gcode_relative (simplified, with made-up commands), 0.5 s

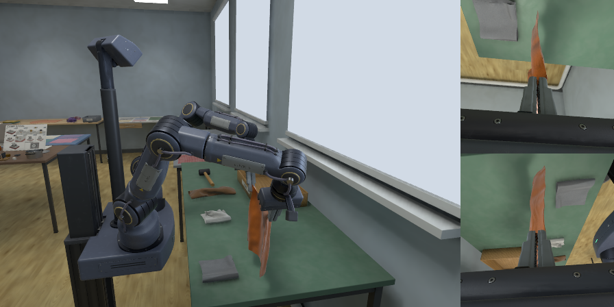R 473 -383 300, 1 53 -85, -100 1 0, 2. L 474 -152 300, 0 -39 -92, 100 0 0, 2. Base. Camera 198 -1098 688, 19 95 -25, 98 -20 0

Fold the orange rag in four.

T1 G91 G1 X0.0 Y0.0 Z0.0 A0.0 B0.0 C0.0 S0.0
T2 G91 G1 X0.0 Y0.0 Z0.0 A0.0 B0.0 C0.0 S1.8
